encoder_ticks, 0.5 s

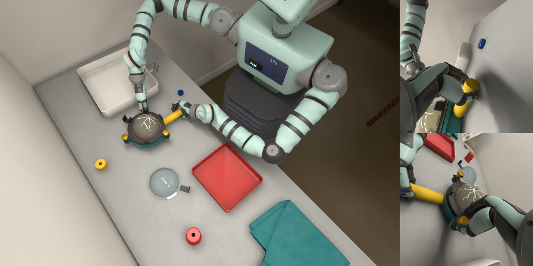R joints 55 90 -54 109 113 -49 -4, 498 -316 87, -1 -1 -100, 70 71 -1, 18, tips 14 24 104, 18 55 105, 4 55 105. L joints 72 16 -77 94 43 -33 12, 405 -215 20, 36 -38 -85, 17 92 -35, 25, tips 12 -19 104, 18 -57 105, 3 -58 105. Torso joints 196. Base. Camera 810 274 979, -36 -32 -88, -67 74 1
2678,3072,1435,3288,3335,1492,2000,18,14,24,104,18,55,105,4,55,105,2864,2229,1173,3123,2537,1670,2186,25,12,-19,104,18,-57,105,3,-58,105,196,0,0,2048

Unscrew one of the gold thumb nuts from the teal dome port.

2739,2899,1479,3012,3755,977,1451,3,12,38,99,17,46,102,4,49,103,2865,2231,1173,3125,2538,1670,2186,10,20,-71,67,17,-19,82,4,-37,95,196,0,0,2048
